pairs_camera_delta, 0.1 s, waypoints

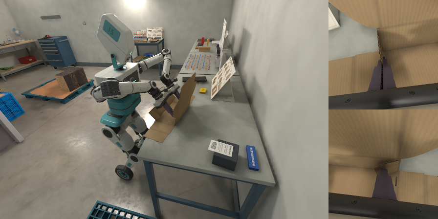R 65 37 1058, 59 72 36, -45 67 -59, 0. L 164 -60 1272, 62 77 14, -49 52 -70, 2. Base. Camera 699, -6 -82 -57

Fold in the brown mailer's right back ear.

R: position x=+20 y=+2 z=+2 rotation rx=+1.0 ry=+0.1 rz=-0.2 | L: position x=-1 y=+15 z=+13 rotation rx=+1.4 ry=-1.5 rz=+2.0 grip=+1 | base forward=+0 left=+0 turn_left=+0.0
